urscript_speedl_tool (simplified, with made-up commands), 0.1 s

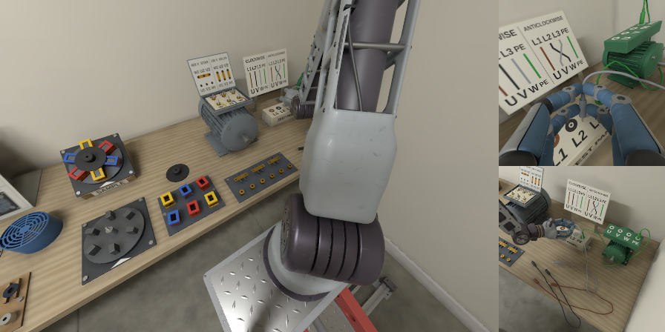R 191 397 757, -2 31 95, 97 23 -5, 0, tips 19 -5 147, 18 8 147, -18 13 146, -18 -10 146. Base. Camera 525, 0 78 63, 100 0 0

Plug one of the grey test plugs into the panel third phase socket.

speedl(in_tool([0.008, -0.003, 0.040, 0.20, 0.53, -0.44]), a=5)
rq_move(255)
set_thumb([0.000, 0.000, 0.000])
set_index([0.000, 0.000, 0.000])
set_middle([0.000, 0.000, 0.000])
set_ring([0.000, 0.000, 0.000])
set_base([0.000, 0.000, 0.00])
